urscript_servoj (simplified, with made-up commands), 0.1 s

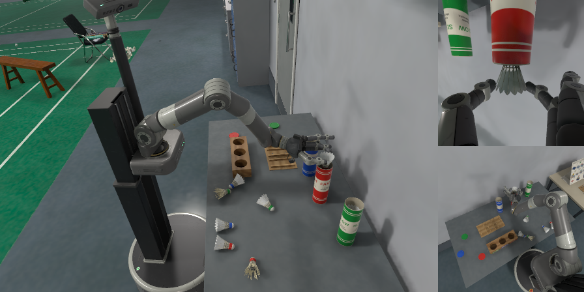R joints 10 55 27 102 55 -86 -96, 843 3 278, 92 -38 -10, 38 92 2, 59, tips 0 -43 176, 30 109 169, 0 39 178, -30 106 171. Torso joints 777. Base. Camera 580 -1069 1133, -16 79 -59, 99 12 -9
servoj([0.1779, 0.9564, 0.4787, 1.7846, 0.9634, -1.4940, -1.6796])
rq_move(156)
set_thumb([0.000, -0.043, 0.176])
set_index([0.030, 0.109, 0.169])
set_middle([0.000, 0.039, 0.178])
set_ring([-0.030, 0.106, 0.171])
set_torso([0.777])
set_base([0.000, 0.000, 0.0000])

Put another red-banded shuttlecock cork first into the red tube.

servoj([0.1636, 1.0063, 0.4588, 1.7650, 0.9507, -1.5227, -1.6446])
rq_move(181)
set_thumb([0.000, -0.040, 0.175])
set_index([0.030, 0.114, 0.166])
set_middle([0.000, 0.033, 0.177])
set_ring([-0.030, 0.105, 0.171])
